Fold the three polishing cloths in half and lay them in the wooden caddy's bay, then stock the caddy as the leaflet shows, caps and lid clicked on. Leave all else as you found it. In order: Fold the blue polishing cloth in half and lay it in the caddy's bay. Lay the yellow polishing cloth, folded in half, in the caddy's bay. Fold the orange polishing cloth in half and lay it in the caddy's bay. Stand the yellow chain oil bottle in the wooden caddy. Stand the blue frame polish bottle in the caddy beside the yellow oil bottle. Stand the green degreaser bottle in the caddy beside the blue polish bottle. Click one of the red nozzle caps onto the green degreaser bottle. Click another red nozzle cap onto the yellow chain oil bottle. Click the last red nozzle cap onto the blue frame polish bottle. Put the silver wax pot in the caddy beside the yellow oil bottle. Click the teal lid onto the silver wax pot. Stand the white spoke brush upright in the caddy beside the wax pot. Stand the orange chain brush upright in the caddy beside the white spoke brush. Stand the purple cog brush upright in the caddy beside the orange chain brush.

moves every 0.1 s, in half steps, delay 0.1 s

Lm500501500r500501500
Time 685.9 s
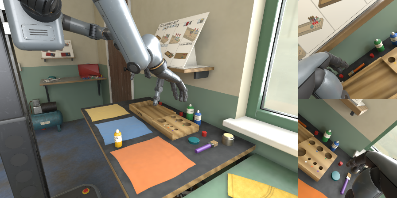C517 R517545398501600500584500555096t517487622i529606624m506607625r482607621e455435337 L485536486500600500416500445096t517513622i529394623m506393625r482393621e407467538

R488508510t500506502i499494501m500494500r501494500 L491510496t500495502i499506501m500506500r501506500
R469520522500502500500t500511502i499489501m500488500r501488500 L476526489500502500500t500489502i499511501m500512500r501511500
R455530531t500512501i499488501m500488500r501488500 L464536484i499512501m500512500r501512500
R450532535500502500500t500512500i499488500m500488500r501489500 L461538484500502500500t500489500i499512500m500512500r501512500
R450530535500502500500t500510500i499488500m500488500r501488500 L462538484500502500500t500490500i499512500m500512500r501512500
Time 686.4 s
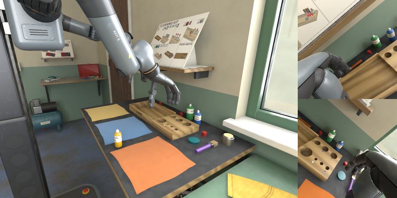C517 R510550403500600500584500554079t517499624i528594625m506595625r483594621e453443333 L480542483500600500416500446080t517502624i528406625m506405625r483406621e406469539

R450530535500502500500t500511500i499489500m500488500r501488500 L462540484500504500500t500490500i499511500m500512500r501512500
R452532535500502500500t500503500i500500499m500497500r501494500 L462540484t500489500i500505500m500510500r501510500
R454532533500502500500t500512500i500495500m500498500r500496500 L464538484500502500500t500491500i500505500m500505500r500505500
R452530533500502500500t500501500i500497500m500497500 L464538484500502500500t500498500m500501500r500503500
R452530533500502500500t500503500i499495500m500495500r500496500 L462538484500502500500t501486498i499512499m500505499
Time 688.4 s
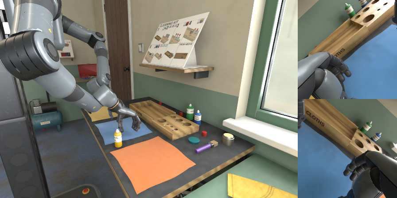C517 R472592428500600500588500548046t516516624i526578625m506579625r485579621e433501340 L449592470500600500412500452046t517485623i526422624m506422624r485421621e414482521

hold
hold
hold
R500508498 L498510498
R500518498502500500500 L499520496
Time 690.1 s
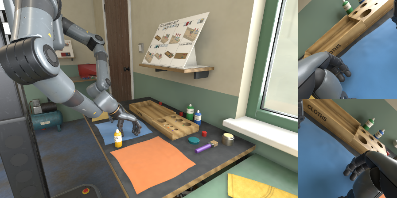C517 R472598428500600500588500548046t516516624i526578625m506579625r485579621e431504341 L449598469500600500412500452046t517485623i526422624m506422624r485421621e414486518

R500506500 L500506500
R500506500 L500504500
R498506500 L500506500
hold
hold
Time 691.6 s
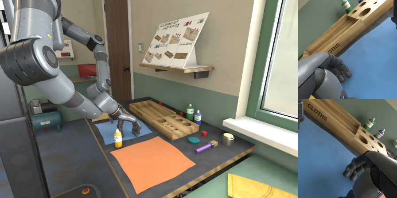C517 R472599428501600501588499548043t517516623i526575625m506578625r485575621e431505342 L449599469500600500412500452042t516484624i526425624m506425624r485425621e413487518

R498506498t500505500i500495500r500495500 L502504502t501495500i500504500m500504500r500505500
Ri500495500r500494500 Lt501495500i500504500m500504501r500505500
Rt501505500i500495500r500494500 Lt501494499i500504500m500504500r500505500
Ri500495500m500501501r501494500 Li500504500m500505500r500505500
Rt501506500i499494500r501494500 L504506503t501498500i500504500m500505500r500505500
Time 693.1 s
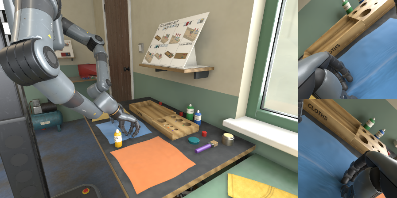C517 R472599428500600501588500548007t517541620i524555622m506573623r486563621e431505342 L449599469500600500412500452024t517481624i525435625m506446625r487450622e413487518

Rt505520490i499482492m500494499r500497500 L498504502t500494500m500501500r500497499
R500504500t505519490i498481492m500494499r500496500 Lt501479496i499511497m500504498
R500506500t506519490i498480491m500495499r500496500 L500506502t503464489i498520493m500508495r500498500
Rt506520489i498479491m500495499r500496500 L502506502t505457481i498523490m500512493r500501500
Ri498480491m500495499 Lt504470485m500511494r500503500
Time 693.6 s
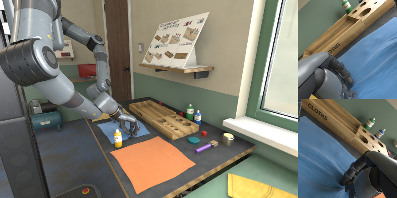C517 R472599428500600501588499548000t514551617i524553623m506564622r486560621e431505342 L449599469500600500412500452000t518464621i524446622m506452623r487449621e413487518

Rt507518490i498482491m500494499r500497500 Li499516493
Rt507518490i498482491 L500504500t504470485i499517492m500512494r500502500
Rt508519490i498481491m500494498r500498500 Lt504470485i498519492
Rm500494498r500498500 L500506500t504469484m500512494
Rt508519489i498481491m500493498r500498500 Lt504468484i498520491
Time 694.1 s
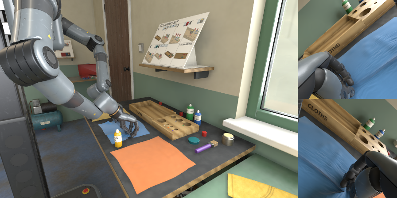C517 R472599429500600501588499548000t513554616i524548623m506562622r487556621e431505342 L449599469500600500412501452000t518463621i524446623m506452624r487452621e413487517

Rt508520488i498481490r500498500
Ri498481490m500493497r500498500 L500506502t504468484i498520490
Rt508521487m500493497r500498500 Li498521490
L500506502
L498504502i498523489
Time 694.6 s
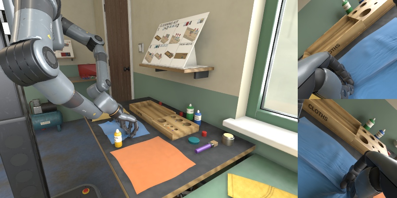C517 R472599429500600501588499548000t513553617i523546623m506561623r487553621e431505342 L449599469501600500412501452000t519458620i524446624m506454624r487452621e413487517

R501506496 L498506502t504473485
Lt504479488
Li498521489
hold
Lt504478487m500504498
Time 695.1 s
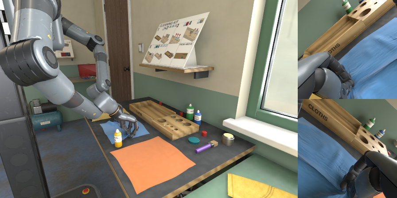C517 R472599429500600501588499548000t513554617i523545623m506561623r487552621e431505342 L449599469501600500412501452000t518451618i524448624m506459620r487452621e413487517

R501508496
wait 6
L502504502
hold
hold
R501498496 L502496502
R501488496 L504486503
R503482496 L504480501
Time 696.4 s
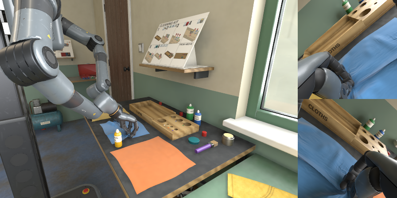C517 R472599428500600501588499548000t513554617i523545622m506561623r487552621e431505342 L449599469500600500412501452000t518451618i524447625m506460620r487452621e414487518

R502478498500500502500 L500478500i498523488
R500478500 L498478500
R500482502498500500500 L500482500
hold
R500498500 Lm500500498r500496500
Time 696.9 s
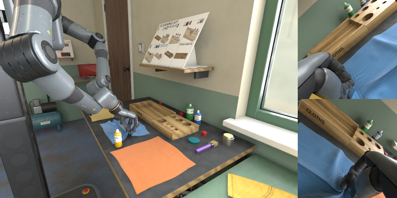C517 R472594428499600500588501548000t513554617i523544622m506561623r487552621e432502340 L449593469500600500412500452000t518451618i524447625m506460620r487452621e415483520

hold
Lt503482489i498521490m500500499
L501500496t501491495i499513495m500493503r499493502
L506500493t499519504i501487502m500473507r498481503
L506500493t497543506i503469503m500454507r497463501
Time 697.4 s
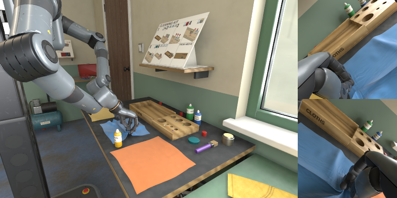C517 R472593428500600500588501548000t513554617i523544622m506561623r487552621e432502340 L449593469500600500412500452000t518450618i524445625m506458619r487447621e415483520

Lt496551505i503463502m500451505r497464498
Lt499537500r498476497
Lt501518498i501486497m500487498
Lt501506499i501492498
Li500497498r500499500
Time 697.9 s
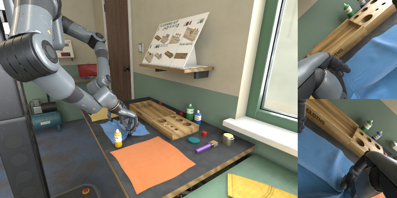C517 R472593428500600500588501548000t513554617i523544622m506561623r487552621e432502340 L450593468500600500412500452078t516501622i528407627m506406625r483406621e415483519

Lt500500501
hold
hold
Lt501499501
hold
hold
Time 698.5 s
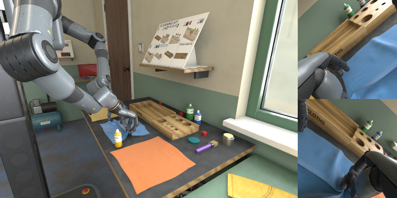C517 R472593428500600500588501548000t513554617i523544622m506561623r487552621e432502340 L450593468500600500412500452082t516503624i528404625m506404625r483405621e415483519

hold
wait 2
L500508500
L500518500
L500522500498500502500
L500520502
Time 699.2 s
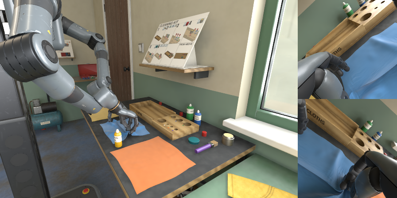C517 R472593428500600500588501548000t513554617i523544622m506561623r487552621e432502340 L450596468500600500412500452081t517502624i528404625m506404625r483405621e415484518

L500512502500500500500
hold
hold
hold
L500502500
L500504500
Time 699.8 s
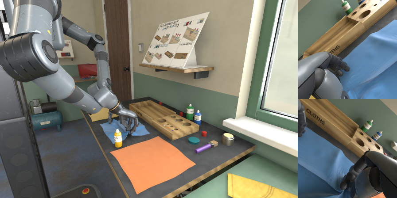C517 R472593428500600500588501548000t513554617i523544622m506561623r487552621e432502340 L450598468500600500412500452081t517502624i528404625m506404625r483405621e414486517

L500504500
L500506500
L498506500
L498504500
L500506500t500496500i500502500m500502500r500504500
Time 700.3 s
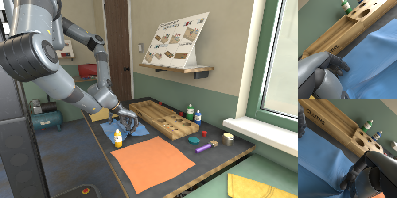C517 R472593428500600500588501548000t513554617i523544622m506561623r487552621e432502340 L450599468500600500412500452082t517502624i528404625m506404625r483405621e414487517

Lt500490501i500505501m500504500r500505500
Lt500483501i499509501m500506500
Lt500487501i500506501r500503500
Lt501493501i500503500m500504501
Lt501497500r500502500
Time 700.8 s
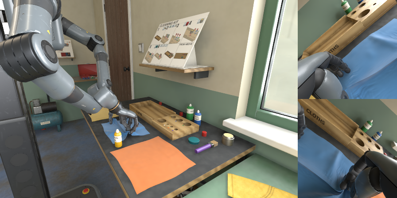C517 R472593428500600500588501548000t513554617i523544622m506561623r487552621e432502340 L450599468500600500412500452070t516495625i528409626m506408624r484410621e414487517

Lt501499499i500500499m500501500
Lt501501499i500498499
Lt501497500i500501500m500502500r500502500
Lt501481499i499511500m500508500r500504500
Lt502466496i499519499m500512499
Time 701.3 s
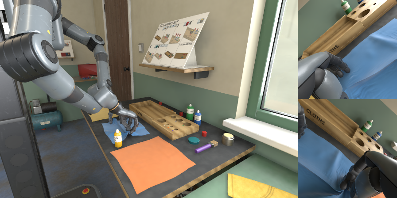C517 R472593428500600500588501548000t513554617i523544622m506561623r487552621e432502340 L450599468500600500412500452070t516496624i527410625m506408624r484412621e414487517

Lt503458492i498523498m500515499r500503500
Lt504462488i498525495m500517498r501507500
Lt503475490i498525494m500518498r501512500
Li498520494m500517497r501516500
L496502497t501491496i499515496m500513498r501515500
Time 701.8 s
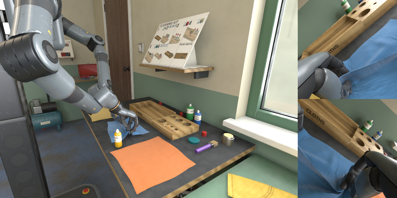C517 R472593428499600500588501548000t513554617i523544622m506561623r487552621e432502340 L450600468500600500412500452000t520450615i525437622m506433622r485424621e414487517

Lt501489495i499517495m500509499r501511500
L498504500t501488494i499518494m500508499r501508500
L498506500t502486493i498519493m500509498r501506500
Lt502485492i498520492m500509497r500505500
Lt502484492i498520492m500510497
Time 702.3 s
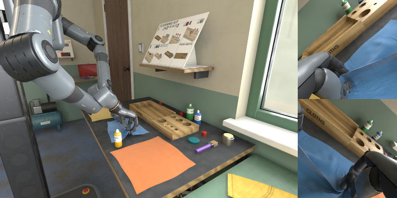C517 R472593428500600500588501548000t513554617i523544622m506561623r487552621e432502340 L450599468500600500412500452000t519450616i525439623m506440623r486440621e414487517

Li498521492r500503500
Lt502483491
Li498522491m500511496r500502500
L496506499t503481490
R502494500 L496502499i498522491r500501500
R502488502 L496496499m500511496r500501500
R502486502 L498490500t503481489i498523490r500501500
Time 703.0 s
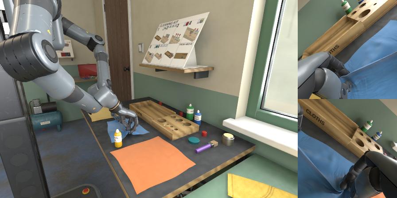C517 R472592428500600500588501548000t513554617i523544622m506561623r487552621e432502340 L450599468500600500412500452000t519450617i525439624m506441624r487445621e414487517

R500486502 L498486500t503480489i498524490m500511495r500502500
R500486500 L500486500m500511495
R502484500 L502484500
R505476505 L505474505t503479488i498525489m500512495r500501500
R509466508500498500500 L507466508500500502500
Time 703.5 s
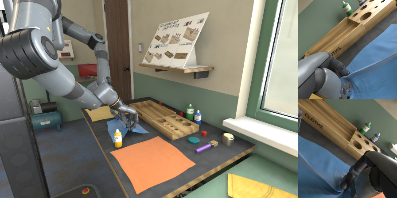C517 R472588428500600499588501548000t513554617i523544622m506561623r487552621e433500338 L450595468500600500412500452000t519450618i525439625m506442624r487447621e415485518

R510462510 L509464508
R510462510 L509464508500498500500r500501500
R510462510 L506464509
R511462508500498500500e521482496 L506462509
R509462508e521482496 L509462508500498500500
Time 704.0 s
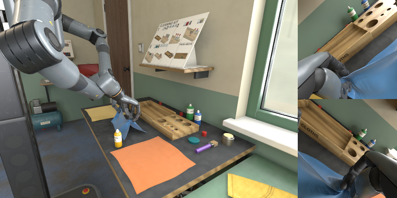C517 R475578431500600500587501549000t513554617i523544622m506561623r487552621e436497337 L452585471499600500413499451000t519450618i525439625m506443624r487448621e416477522

R509464508e517484497 L509464508
R510462510 L508464510
R509466508500498500500 L507468508
R503482505 L503480505
R502494502
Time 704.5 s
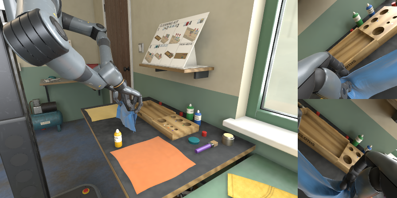C517 R478568433500600500586500550000t513554617i523544622m506561623r487552621e441492336 L454575473499600499413499450000t519450618i525439625m506443624r487448621e416469526

L500500500
R500500500
hold
hold
hold
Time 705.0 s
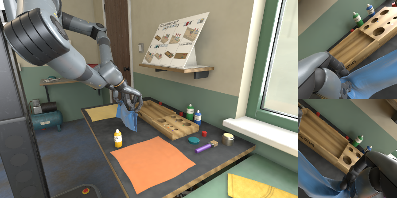C517 R478568434499600500586501550000t513554617i523544622m506561623r487552621e442492336 L454575473499600499413499450000t519450618i525439625m506443624r487448621e416469526

hold
hold
hold
hold
hold
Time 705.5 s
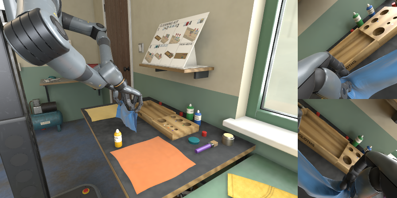C517 R478568433499600500586501550000t513554617i523544622m506561623r487552621e441492336 L454575473499600499413499450000t519450618i525439625m506443624r487448621e416469526

hold
hold
hold
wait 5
R501500523 L499500522500498500500
R501500545 L501500545
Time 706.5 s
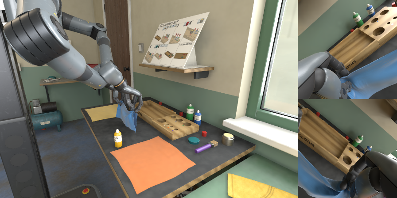C517 R478568434499600500586501550000t513554617i523544622m506561623r487552621e441492336 L454575473499600499413499450000t519450618i525439625m506443624r487448621e416469526

R500500557 L501500555
R500500557500500498500 L500500557
R499500553 L501500555500498500500
R502502551500498500500 L500500551
R502502549500498500500e518526543 L502500547
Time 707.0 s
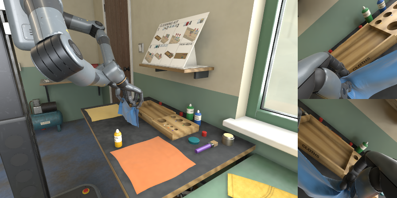C517 R478568449500600500586500550000t513554617i523544622m506561623r487552621e444503347 L455575488499600499414499449000t519450618i525439625m506443624r487448621e412464534

R507502546 L507500546
R511504543 L509504545502498500500
R514506540 L512506541
R517506534 L518506532
R523508529 L521508527500500498500
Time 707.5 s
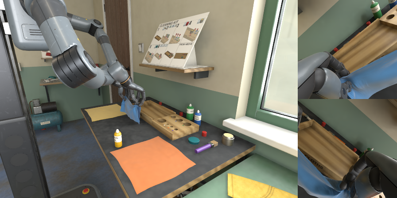C517 R481570461500600500586500551000t513554617i523544622m506561623r487552621e448509358 L457576500499600500415499448000t519450618i525439625m506443624r487448621e408461539

R528510524 L526510524
R530512521 L528512520
R531512519 L529512518
R531512519 L529512518
R531512519e518500522 L527510516
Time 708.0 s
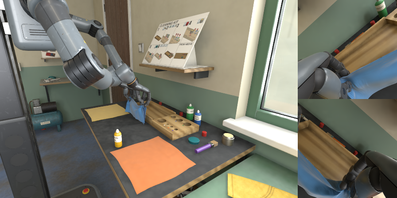C517 R488573467500600500586500551000t513554617i523544622m506561623r487552621e451511366 L464579506500600500414500448000t519450618i525439625m506443624r487448621e409462538

R529512518 L525510515
R527514518 L525512515
R525514517 L523512515
R525514515 L522510513
R523514515 L520510512
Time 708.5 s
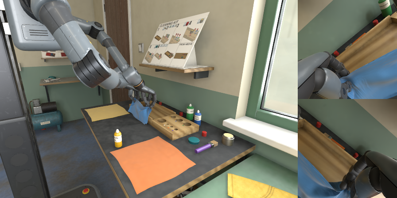C517 R497577472500600500586500551000t513554617i523544622m506561623r487552621e455512372 L472583510500600500414500448000t519450618i525439625m506443624r487448621e410465536

R524514513 L520512512
R522514513 L520512512
R523514515 L520510512
R523514515 L518510512
R521512515 L518510512
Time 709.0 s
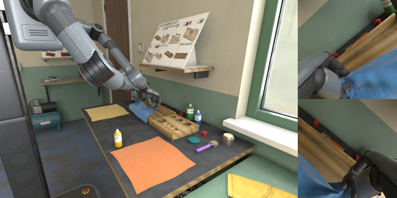C517 R504581476500600500586500551000t513554617i523544622m506561623r487552621e457513378 L478586514500600500414500448000t519450618i525439625m506443624r487448621e411468534

R522512513 L518510510
R520514512 L518510512
R520512512 L518510512
R522510513 L518508512
R520510512 L518508510
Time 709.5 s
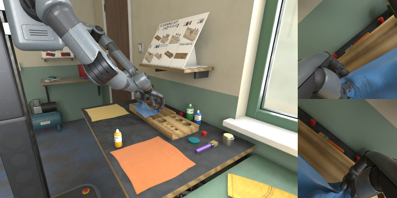C517 R510585480500600500586500551000t513554617i523544622m506561623r487552621e458513384 L483589517500600500414500448000t519450618i525439625m506443624r487448621e412472531

R520510512e510494520 L518508510
R520512512 L516508510
R520510512 L516508512
R518508512 L516508512
R520506512 L516506510
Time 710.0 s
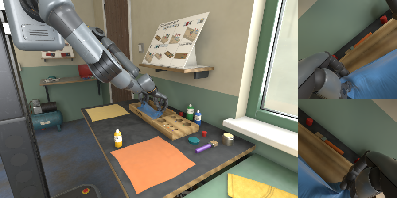C517 R515588483500600500586500551000t513554617i523544622m506561623r487552621e460512391 L488591520500600500414500448000t519450618i525439625m506443624r487448621e413475528

R518506512 L516504510
R516504512 L516504510
R516502510 L516504510
R516502510 L514502509
R518502510 L514502509
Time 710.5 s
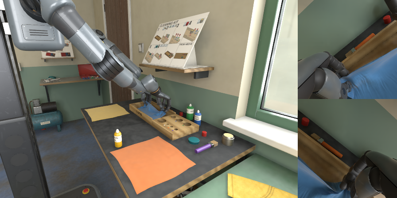C517 R520589486500600500586500551000t513554617i523544622m506561623r487552621e461511396 L492593522500600500415500448000t519450618i525439625m506443624r487448621e414478525

R516502510 L514502509
R514502511 L514502511
R509500508 L509502508
hold
hold
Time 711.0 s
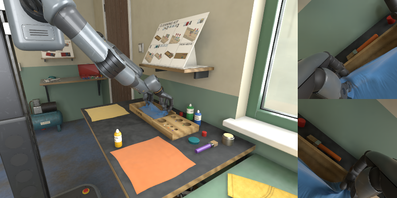C517 R524589488500600500586500551000t513554617i523544622m506561623r487552621e462510401 L495593525500600500415500448000t519450618i525439625m506443624r487448621e414481523

hold
hold
hold
R500498500t508520488 L502498500t503479488
R500496500t506508496i500494497m500496499r500504500 Lt501490495i499516493m500505497r500495500
R500494498t505487504i501511502m500502501r499511500 L502498500t499511503i500501498m500495499r499488500
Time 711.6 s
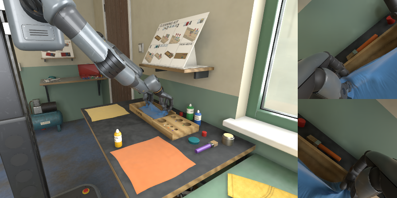C517 R524589488500600500586500551000t513554617i523544622m506561623r487552621e462510401 L495593524500600500414500448000t519450618i525439625m506443624r487448621e414481523

R500494498t503474506i502519503m500506502r499510500 L502498500t498524505i501492499m500488500r499484500
R500494500t503471506i502519502r499511500 Lt498527506i501490500m500488501
R500492500t504475506m500504501 L502496502i501491501m500492501r499493500
R500492500t502490502i501509501 L502494502t500507501m500498500
R500494500t501499501 L504492503t500501500
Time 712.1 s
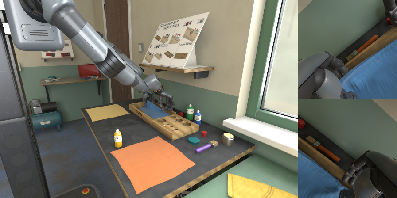C517 R524588488500600500586500551021t516527623i525563624m506567625r486566621e463510400 L496593525500600500414500448029t517476624i526431624m506430625r485431621e414481523

R500492502 L504488503t500499500i500501500
R500488500t500501500 L505484503
R498486500 L504478503
R498486500 L504474503
R495484497 L505464503
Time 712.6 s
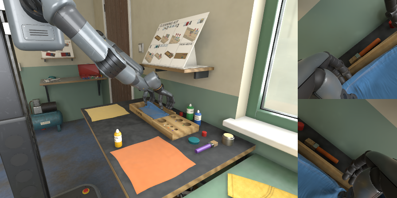C517 R524585488500600500586500551025t517526624i525567625m506567625r486567621e463510399 L496590525500600500414500448029t517476624i526431624m506430624r485430621e414479524

R488480491 L507452506
R479478485e504496472 L504444503
R506506499e500500508 L498498498500500500500
L498502498500500500500
hold
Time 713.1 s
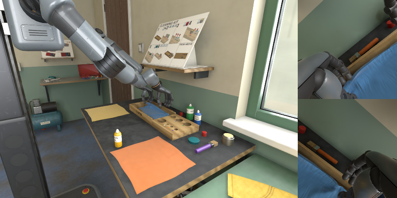C517 R522582487501600500586499551025t517526624i525567625m506567625r486567621e464509396 L494587524498600500414498449029t517476624i526431624m506430624r485430621e414476526

R502502502
R498498502 L498500502
hold
R496498499 L496500499
R487500495 L487500493
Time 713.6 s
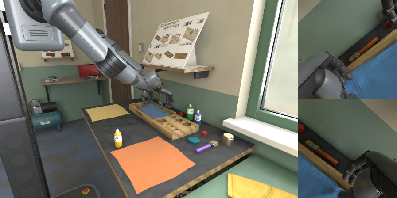C517 R523583488500600500586500551025t517526624i525567625m506567625r486567621e464510398 L494588524498600499414498449029t517476624i526431624m506430624r485430621e414476527

R476498489500498500500 L476498487500500498500
R468496485 L466496485503500496500
R465496482 L464494484
R463494482 L462488486
R463492480 L459482489500498500500
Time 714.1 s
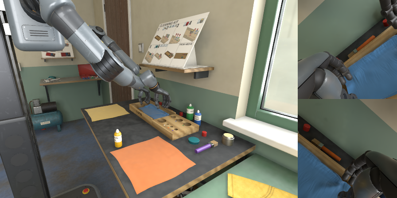C517 R517582485500600500586500552025t517526624i525567625m506567625r486567621e461512392 L488587521500600500414500449029t517476624i526431624m506430624r485430621e413472530

R463492480 L455478493
R463492482 L450476494
R465492481 L443476500
R467492481e494498470 L435478507
R472492480 L428480512
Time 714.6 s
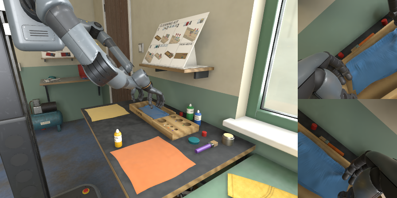C517 R507580480500600500586500552025t517526624i525567625m506567625r486567621e458514383 L475581519501600501415501448029t517476624i526431624m506430624r485430621e408464539

R473490482 L426482513
R471492482 L426482513
R473492482500498500500 L426480513
R471492482 L423480515
R473492482 L430482512
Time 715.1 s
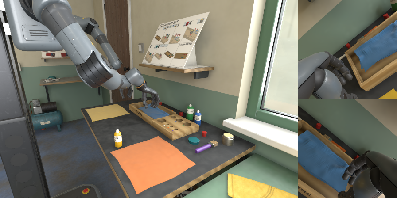C517 R499578475500600500585499552025t517526624i525567625m506567625r486567621e455513376 L455576523501600500415501448029t517476624i526431624m506430624r485430621e397457549

R484496488 L458490508
L485498503
hold
hold
hold
